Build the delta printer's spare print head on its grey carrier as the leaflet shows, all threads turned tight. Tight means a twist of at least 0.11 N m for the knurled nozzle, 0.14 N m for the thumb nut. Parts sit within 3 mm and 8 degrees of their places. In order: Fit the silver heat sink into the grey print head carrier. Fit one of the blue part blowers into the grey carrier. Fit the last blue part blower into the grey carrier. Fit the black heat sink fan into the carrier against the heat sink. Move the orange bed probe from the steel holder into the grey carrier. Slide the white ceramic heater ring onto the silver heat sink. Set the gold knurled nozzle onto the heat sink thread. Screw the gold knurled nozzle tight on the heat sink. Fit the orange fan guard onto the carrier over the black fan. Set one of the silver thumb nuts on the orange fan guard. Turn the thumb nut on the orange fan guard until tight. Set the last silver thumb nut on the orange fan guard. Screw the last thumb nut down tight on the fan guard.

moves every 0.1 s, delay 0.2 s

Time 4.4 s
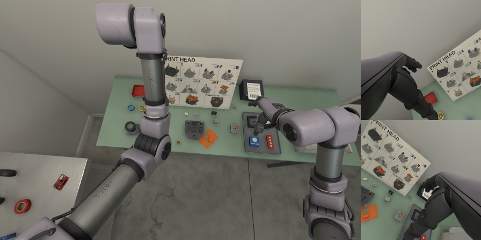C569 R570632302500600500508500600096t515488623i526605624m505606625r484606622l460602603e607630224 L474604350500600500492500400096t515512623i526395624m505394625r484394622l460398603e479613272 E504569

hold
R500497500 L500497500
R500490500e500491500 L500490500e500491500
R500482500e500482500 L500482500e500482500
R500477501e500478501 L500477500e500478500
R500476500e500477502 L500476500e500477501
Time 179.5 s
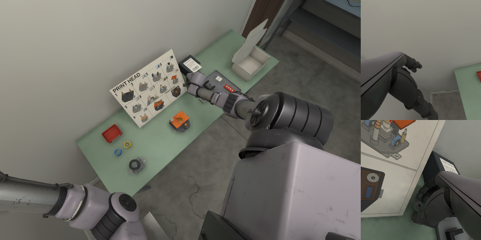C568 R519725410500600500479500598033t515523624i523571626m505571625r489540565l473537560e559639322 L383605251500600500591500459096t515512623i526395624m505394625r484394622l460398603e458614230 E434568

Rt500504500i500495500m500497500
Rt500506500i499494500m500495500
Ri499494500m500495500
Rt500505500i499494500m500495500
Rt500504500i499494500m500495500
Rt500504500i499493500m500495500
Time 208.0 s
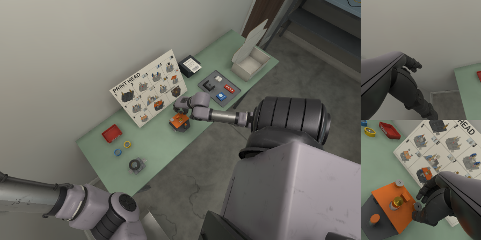C568 R502708348501600501404501528027t515526625i522568625m505568625r489540566l473538559e594635306 L383605251500600500591500459096t515512623i526395624m505394625r484394622l460398603e458614230 E434568

R499502501499470501500
hold
hold
hold
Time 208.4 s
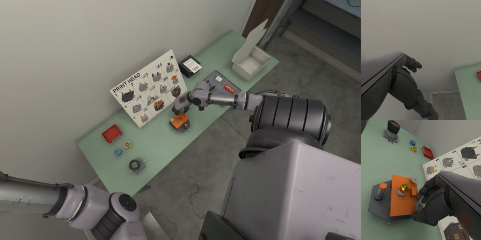C568 R502709348500600501401500483027t515526625i522568625m505568625r489540566l473538559e591630318 L383605251500600500591500459096t515512623i526395624m505394625r484394622l460398603e458614230 E434568

hold
hold
Rt500504500i500497500m500497500
Rt500506500i500495500m500495500
Rt500506500m500495500
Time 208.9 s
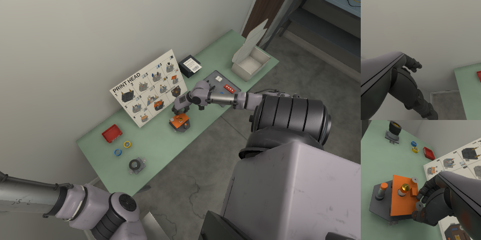C568 R502709348500600500401500483026t515527625i522567625m505567625r489540566l473538559e591630318 L383605251500600500591500459096t515512623i526395624m505394625r484394622l460398603e458614230 E434568

Rt500506500i500495500m500495500
Rt500501499i500495500m500495500
Ri500495500m500495500
R500500500t500506498i500499499m500499499
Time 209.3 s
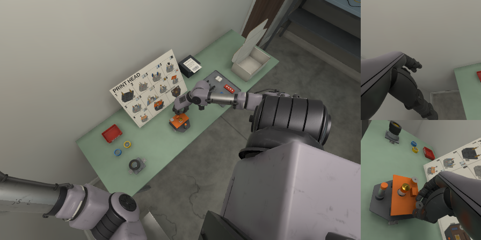C568 R503709348500600500401500483016t515531625i522562626m505561626r489540566l473538559e591630318 L383605251500600500591500459096t515512623i526395624m505394625r484394622l460398603e458614230 E434568

Rt501514496i500497498m500498498r500500499l500500499
Rt502521494i500494497m500495497r500500497l500500497
Rt502520494i499491498m500492497
R499499500500509500500i499491498r500500497
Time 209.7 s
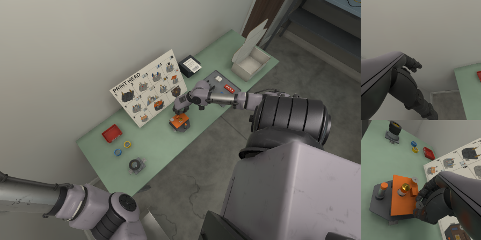C568 R503709348500600500401500483014t515532624i522562625m505561625r489540564l473538558e591630318 L384605251500600500591500459096t515512623i526395624m505394625r484394622l460398603e458614230 E434568

R499500500500528500500r500500497l500500498
R499500500500543500500i499491497l500500498
R499500500501549500500r500500497l500500498
R499500500501551500500l500501498
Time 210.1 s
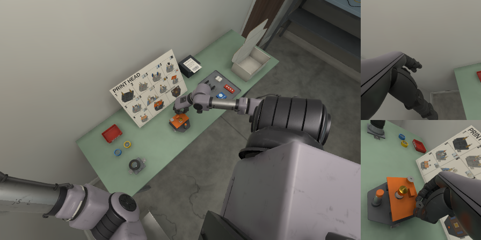C568 R503709348501600499402501520013t515533624i522562626m505561625r489540561l473538555e594634309 L384605251500600500591500459096t515512623i526395624m505394625r484394622l460398603e458614230 E434568

R499500501501552500500r500501497l500501498
R499500501501555500500
R499500501501557499500r500501498l500501498
R499500501501556499500
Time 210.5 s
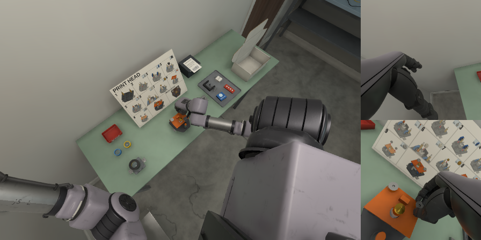C568 R502709348500600499446501584013t515533624i522561625m505560625r488541557l473539553e585645288 L383605251500600500591500459096t515512623i526395624m505394625r484394622l460398603e458614230 E434568

R499500501500556499500
R500500501500557499500r500502499l500501499
R500500501500556499500
R500500501500557498500
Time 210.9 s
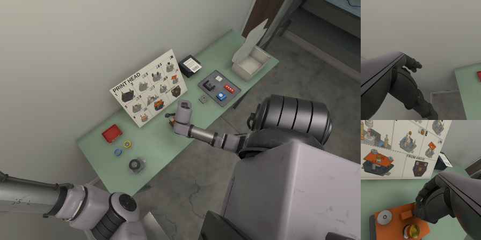C568 R502709349499600499527501596013t515533624i522561625m505560625r488542556l472540551e564652280 L383605251500600500591500459096t515512623i526395624m505394625r484394622l460398603e458614230 E434568

R501500501500557498500
R501500501499554499500
R501499500499536499500
R501499500499513498500
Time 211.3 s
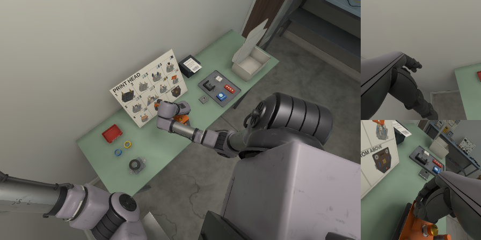C568 R502709349498600501590501544013t514533624i522561625m505561625r488543556l472540551e545653288 L383605251500600500591501459096t515512623i526395624m505394625r484394622l460398603e459614230 E434568

hold
hold
R501500500500503500500t503515496i499493498m500493497
R501500500500506500500t501506499i500497499m500498499
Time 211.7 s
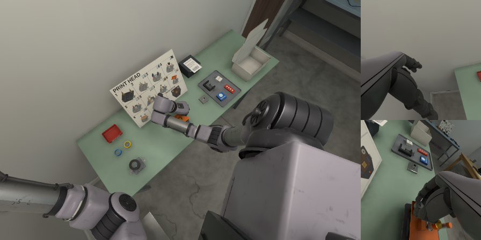C568 R502709349500600500594500534013t514533624i522561625m505561625r488543556l472540551e542652290 L383605251500600500591500459096t515512623i526395624m505394625r484394622l460398603e458614230 E434568

R500499500500505500500t499500500i500501500m500501500
R500499500500503500500t499500500
Rt500500499i500501500m500501500
R500499500499497500500t500500499i500501500m500501500
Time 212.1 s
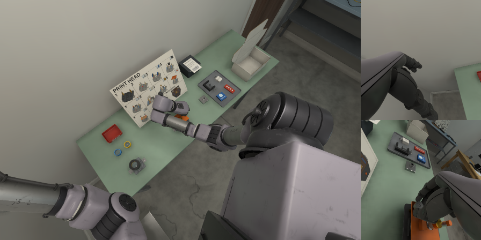C568 R502709349500600500596500527016t514531625i522563626m505562626r488543556l472540551e541652291 L383605251500600500591500459096t515512623i526395624m505394625r484394622l460398603e458614230 E434568

R500497500499479500500t500498500i500503500m500503500
R500496500500460500500t501494500i501506500m500506500r500499502l500499502
R501496499500452500500t501495500i500504500m500506499r500497506l501498505
R500496499501449501500m500503500r500497506l501497506
